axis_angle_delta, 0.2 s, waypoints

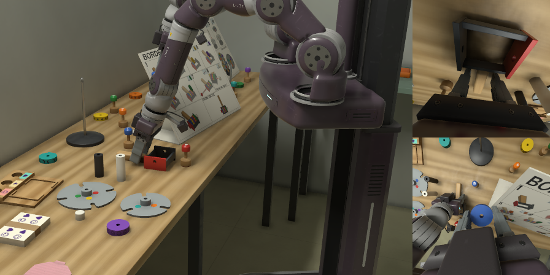R 436 -130 229, 28 -2 -96, -7 -100 0, 49. L 498 -11 20, 31 -12 -94, 36 93 0, 46. Base. Camera 461 1453 643, -10 -93 -36, -100 9 2

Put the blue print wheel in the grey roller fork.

right position: 0.0 0.0 0.0; rotation: 0.34 0.29 -0.90 0.9; gripper: 4.5
left position: -0.7 0.2 2.8; rotation: -0.27 -0.93 0.26 0.1
base: 0.0 0.0 0.0
